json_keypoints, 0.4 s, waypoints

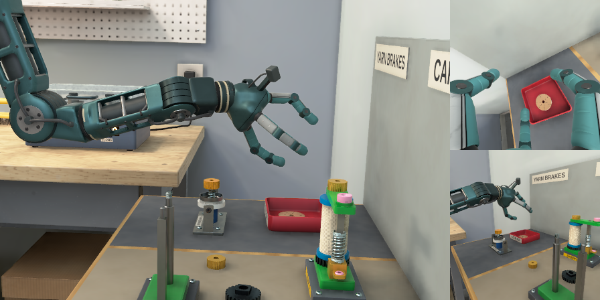R 633 -216 158, 76 -30 -57, -64 -28 -71, 99, tips 0 -58 153, 50 29 152, -50 29 152. Camera 105 -1197 365, 36 91 -20, 93 -36 3
{"arm": {"points": [542.0, -179.8, 226.7, 672.0, -198.8, 200.3, 595.0, -232.5, 115.5], "thumb": [0.0, -58.1, 152.7], "index": [50.0, 28.9, 152.4], "middle": [-50.4, 29.1, 152.2]}}

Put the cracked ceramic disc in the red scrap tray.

{"done": true}
